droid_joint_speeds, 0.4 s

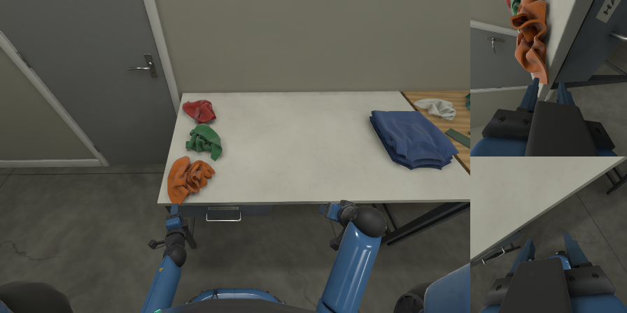R joints 27 -15 134 9 -91 -3, 396 -338 961, 47 -7 -88, -34 -93 -11, 61. L joints -6 -23 96 -64 -21 -17, 461 244 831, 88 22 -42, -40 -13 -91, 38. Torso joints 735. Base. Head 0 52. Camera 106 0 1654, 62 0 -79, 0 -100 0

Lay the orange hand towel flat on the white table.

[0.00, 0.00, 0.00, 0.00, 0.00, 0.00, 0.35, 0.01, 0.04, -0.06, -0.09, 0.01, 0.03, 0.62, 0.000, 0.000, 0.000, 0.000, 0.00, 0.00]
